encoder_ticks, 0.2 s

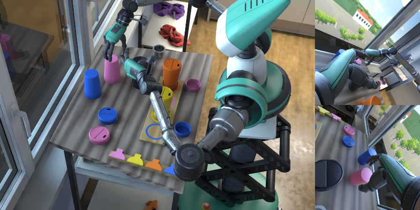R joints 117 38 -103 78 120 -56 -29, 619 -101 157, -1 0 -100, 47 88 0, 78, tips 15 1 125, 23 94 126, 6 94 125, -10 40 66, -21 39 60. L joints 90 69 -77 130 66 -14 105, 483 18 276, -4 -98 -19, -100 4 -1, 92, tips 15 7 124, 24 -100 126, 7 -100 126, -10 -41 67, -21 -39 59. Torso joints 183. Base. Camera 173 1259 1333, 12 -68 -72, -97 -23 5
3377,2483,872,2931,3414,1410,1713,78,15,1,125,23,94,126,6,94,125,-10,40,66,-21,39,60,3076,2836,1168,3524,2802,1893,3245,92,15,7,124,24,-100,126,7,-100,126,-10,-41,67,-21,-39,59,183,0,0,2048

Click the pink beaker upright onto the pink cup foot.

3359,2445,879,2863,3406,1413,1711,80,15,0,124,23,95,126,6,95,125,-10,40,66,-21,39,60,3076,2837,1169,3525,2802,1893,3246,92,15,7,124,24,-101,125,7,-100,126,-11,-41,67,-21,-39,60,183,0,0,2048
